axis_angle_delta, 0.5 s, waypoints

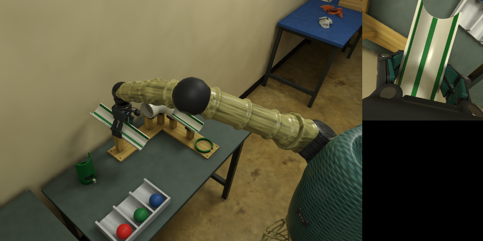R 768 -648 242, 8 -2 -100, 59 81 3, 88. Base. Camera 733 379 1262, -17 -70 -69, -98 20 5

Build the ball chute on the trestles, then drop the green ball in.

position: -0.7 -3.6 0.5; rotation: -0.16 0.13 0.98 33.1; gripper: 7.8
base: 0.0 0.0 0.0
